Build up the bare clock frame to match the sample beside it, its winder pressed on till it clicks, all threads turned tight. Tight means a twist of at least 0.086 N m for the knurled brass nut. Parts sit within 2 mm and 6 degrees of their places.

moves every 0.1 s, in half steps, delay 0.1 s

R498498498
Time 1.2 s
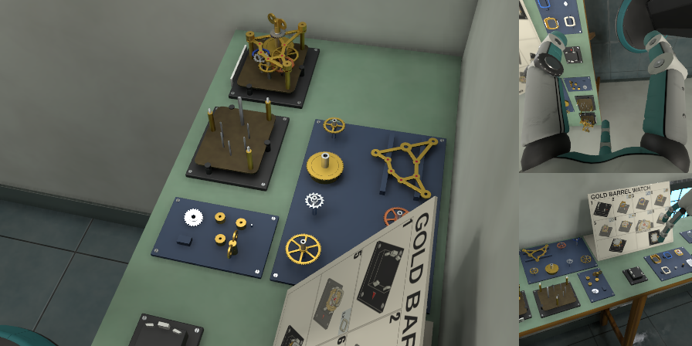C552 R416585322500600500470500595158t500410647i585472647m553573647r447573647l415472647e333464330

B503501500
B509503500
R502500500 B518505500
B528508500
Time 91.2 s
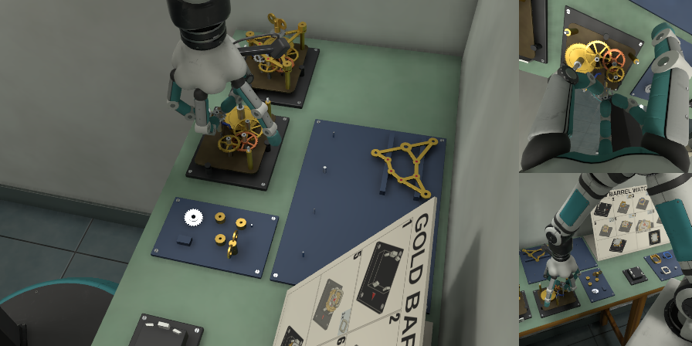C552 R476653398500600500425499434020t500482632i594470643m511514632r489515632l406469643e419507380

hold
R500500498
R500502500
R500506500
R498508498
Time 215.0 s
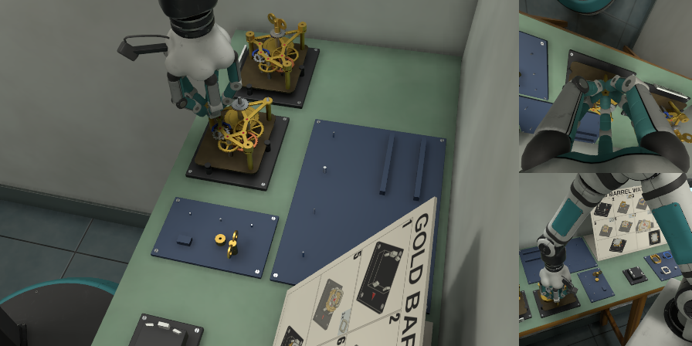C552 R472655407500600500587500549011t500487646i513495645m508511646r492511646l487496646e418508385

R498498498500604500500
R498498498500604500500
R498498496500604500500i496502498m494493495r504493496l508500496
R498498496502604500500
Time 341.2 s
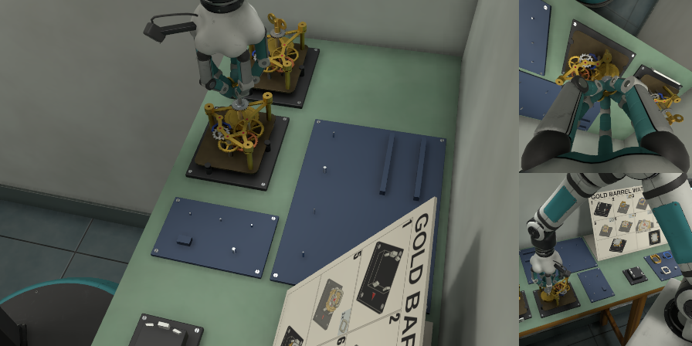C552 R483647409500600500568500573011t500488645i511495645m508511646r491512646l489495645e419508384

R502506498
R500508498
R500506498
R498506498
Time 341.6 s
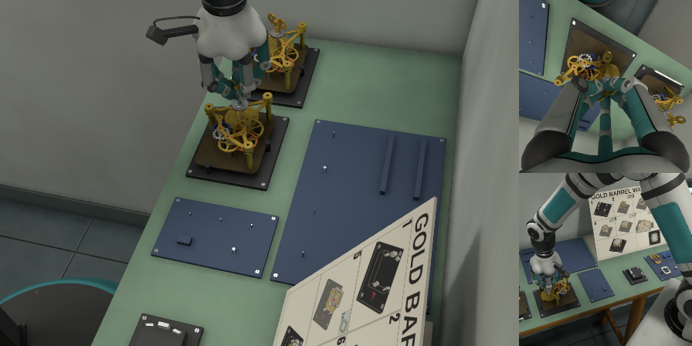C552 R483648409500600500568500573011t500488645i511495645m508511646r491511646l489495645e420509384

hold
hold
hold
hold
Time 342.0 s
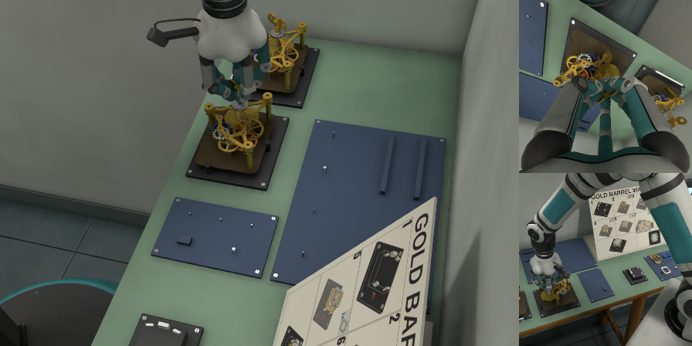C552 R483649409500600500568500573011t500488645i511495645m508511646r491511646l489495645e421509384

R498502498
R498504498
R498506498
R498508498
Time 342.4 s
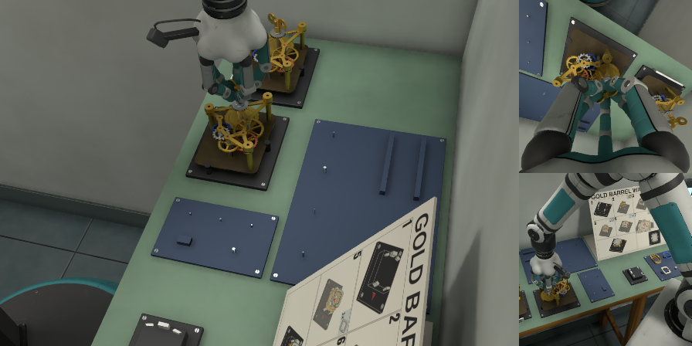C552 R483649409500600500568500573011t500488645i511495645m508511646r491511646l489495645e421510384

Rt500499500i501501500m499499499r501499499l500501500
Rt500496501i504500501m501502500r499502500l496500501
Rt500494502i506499502m503504501r498504501l494499502
Rt500495501i506499501m503504501r498504500l494499501
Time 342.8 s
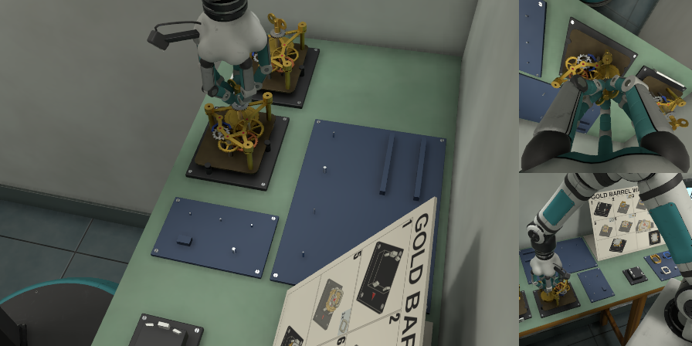C552 R483650409500600500568500573016t500484646i514494646m509513646r490513646l486495646e421510384

Ri504500501r498502500l495499501
Rr499501500l498500500
hold
hold
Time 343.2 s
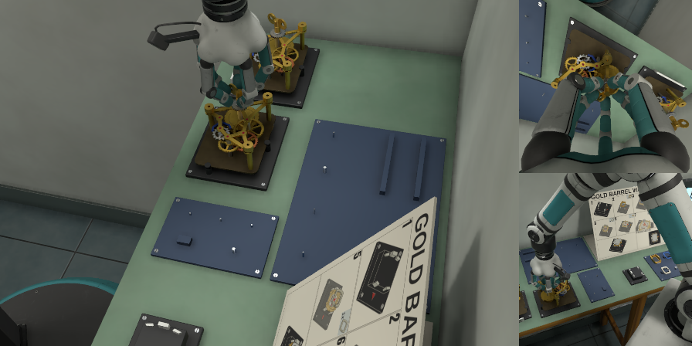C552 R483650409500600500568500573022t500481647i518494647m511515647r489515646l482494647e421510384

R498494498
R498492498
R498490498
R500492498
R500494498
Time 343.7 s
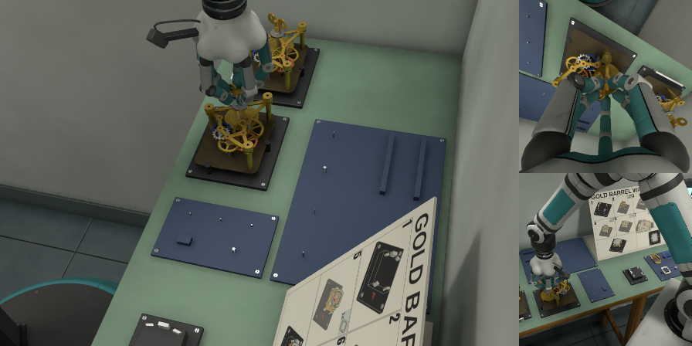C552 R483649409500600500568500573022t500481647i518494647m511516647r489515646l482494646e421509384

hold
R498498496
Rt500503500i496501500m498497500r502498500l503501500
Rt500505500i495501500m497496500r503496500l505501500
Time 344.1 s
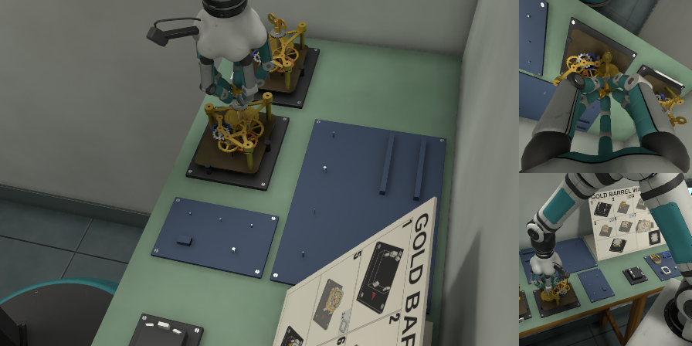C552 R483649409500600500568500573021t500482647i518495647m511515647r489515646l482494647e421509384

Rt500505500i495502500m497496500
Rt500505500i495502500m497495500r503496500l505502500
R498498498t500505500i494502500m499499500r500499500l505502500
Rt500505500i494502500m500500499l505502500
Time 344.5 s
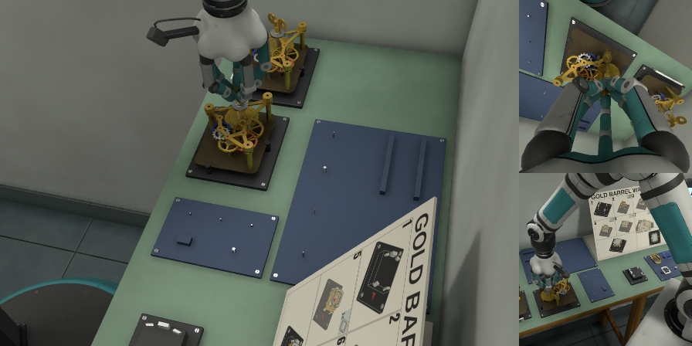C552 R483648409500600500568500573012t500488647i512496648m509512648r491512647l487496647e420509384

Rt500505500i493503500l506502500
Rt500506500i491503501m500499499l508503501
Rt500504499m499497499r501498499l509503501
Rt500505496i491502493m496494497r504494497l507502494
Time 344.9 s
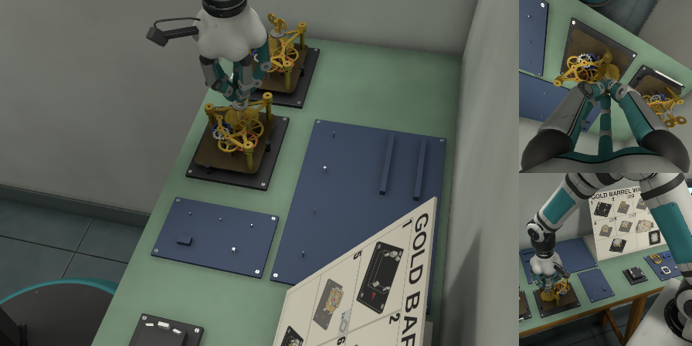C552 R483649409500600500568500573013t500490649i510498651m509514647r491513647l490497651e420509384

R498502498l507502493
R498504498m497494497
R498508498
R498514498i493503496l506502496
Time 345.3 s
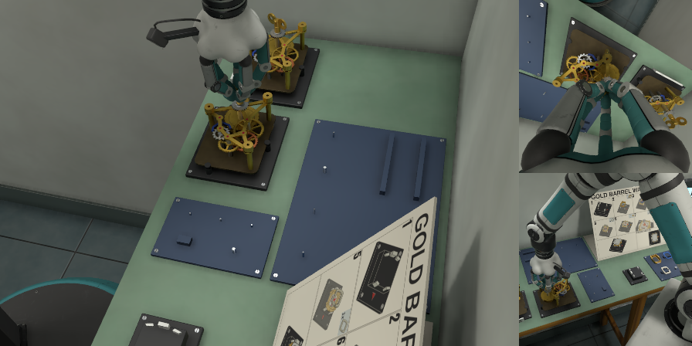C552 R483649409500600500568500573010t500490647i509497648m508512647r492512647l490497648e421510384

R498516498t500504498i493503496
R498518496
R498516496l505502496
R498508498
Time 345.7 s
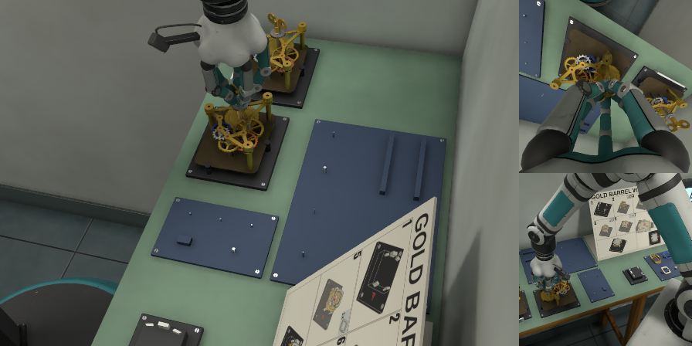C552 R483651409500600500568500573010t500490647i509497648m509512647r491512647l490497647e422511385

Ri494503496l505503497
Rt500503497l505503497
hold
Ri494504496
Rl504503497
hold
R498502498
R498498496i495504496
R498494496i495504497
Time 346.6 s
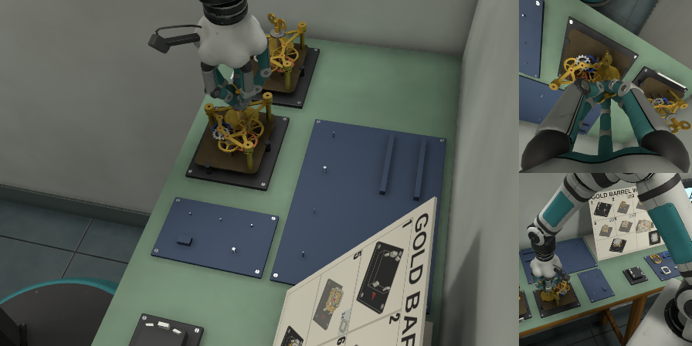C552 R483651409500600500568500573011t500490646i510498647m509512647r491512647l490497647e422511385

R498492498l504503498
R498492498t500503499i495504497
hold
hold
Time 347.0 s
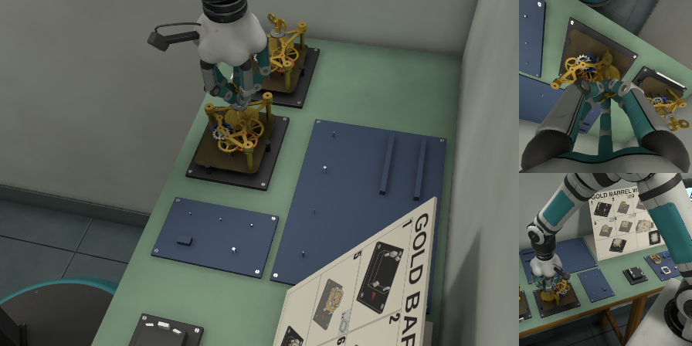C552 R483651409500600500568500573011t500490646i510498648m509513647r491513647l490497647e422510384

hold
Rt500502498
hold
R500500498l503504497
R500502498i496505497
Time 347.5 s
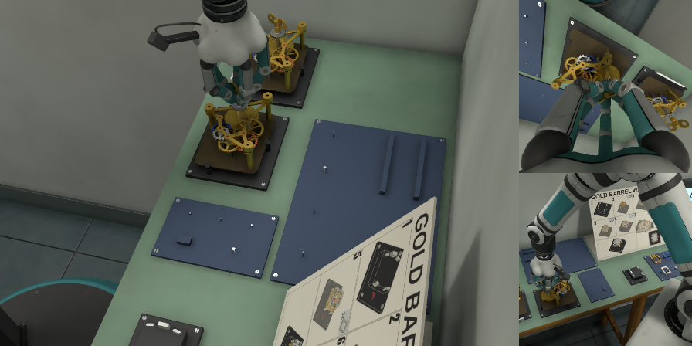C552 R483651409500600500568500573011t500490646i510498648m509513647r491513647l490497647e422510385

R498502498t500500499i498504497m498496497r502496497l501503498
R498500498t500494500i506501499m500500498r500500498l495501500
Rt500489500i512499500m503503499r497503499l489499500
Rt500489501i513499501m503504500r497504500l488498501
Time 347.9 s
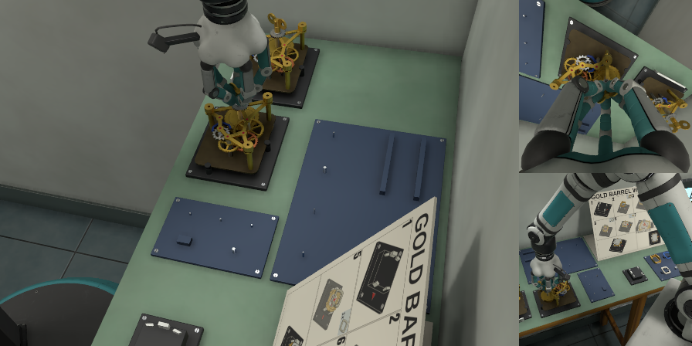C552 R483651409500600500568500573017t500484645i514497646m510514646r490514646l486497646e422511385

Ri510498501m503503501l490498501
Rt500498500i504498500l496498500
R500496498i500499500l500499500
R498490498t500501500i499499500
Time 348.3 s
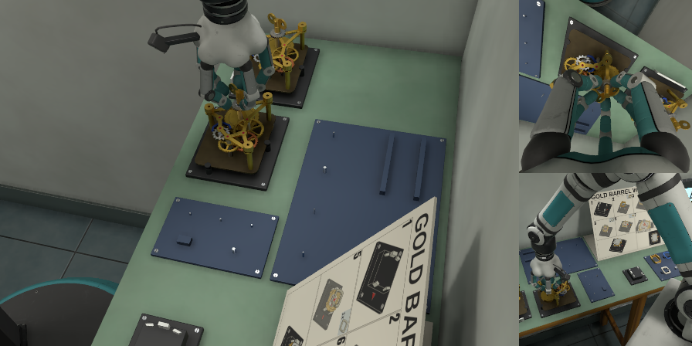C552 R483651409500600500568500573026t500478646i522495647m512517647r488517647l478495647e422510385

R498484496t500501501i498499500l502500500
R498480496
R498480498l501499500
R498484498
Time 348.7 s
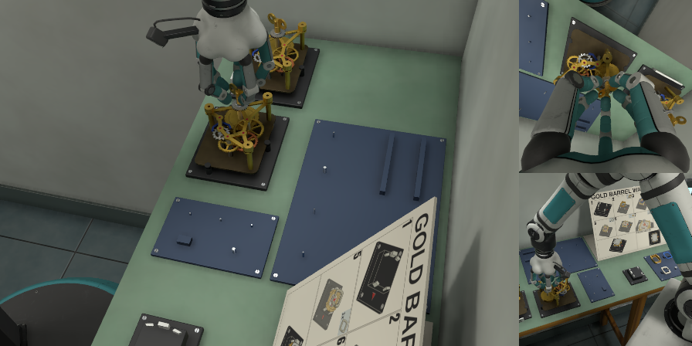C552 R483647409500600500568500573026t500479647i521494647m512517647r488517647l480495647e420509384

R498490498
Rt500501500i499499500l501500500
Rl501500500
Rt500502500i497500500m498497500r501498500l502500500
Rt500505500i494502500m497495500r503496500l505501500
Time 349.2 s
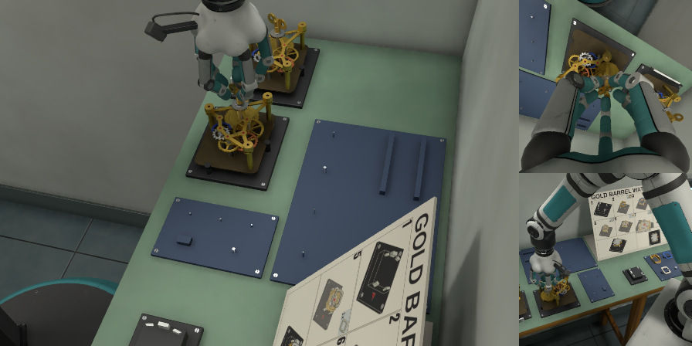C552 R483646409500600500568500573025t500480647i520494647m512517647r488517647l481494647e419508384

Rt500505500m496495500r503496500
Rt500505500i494502499m496495499r503495500l505502500
Rt500505500i494502499m496495499r503495500l505502500
Rt500505500i494502500m496495500r503495500l505502500
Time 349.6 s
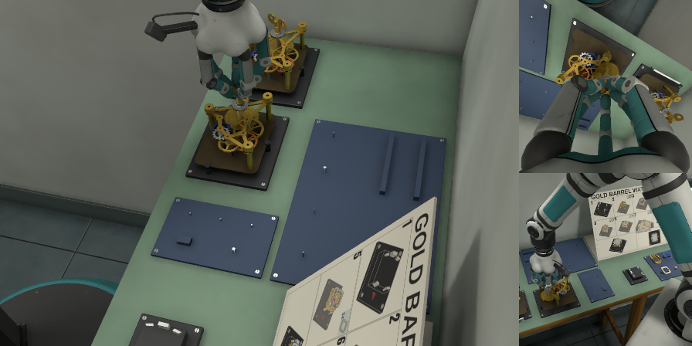C552 R483646409500600500568500573011t500486647i513496647m508511647r492511647l486496647e419508384

Rt500505500i495502500m497496500r504495500l506502500
Rt500506499i494502499m496494500r504495499l506502499
Rt500506499i492503501m495493501r505493501l508502501
Rr506493500l509503500
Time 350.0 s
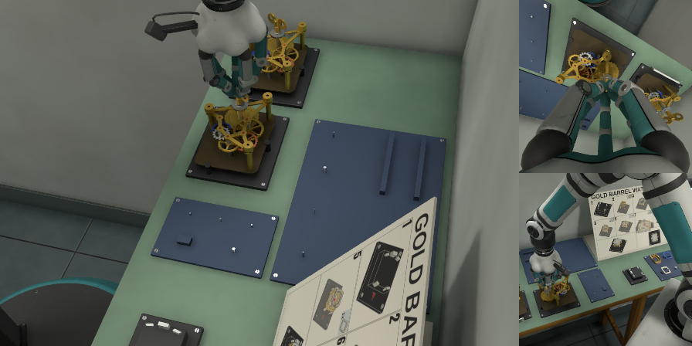C552 R483646409500600500568500573005t500490648i510497650m506508650r493509650l489497649e419508384

Rt500507497i491503494m494492495r507491494l510503495
R498508496t500508496i490503494m493491495r508491494l509502493
R498512496m492491495r508491495l508502494
R496516496i491503495r509491495
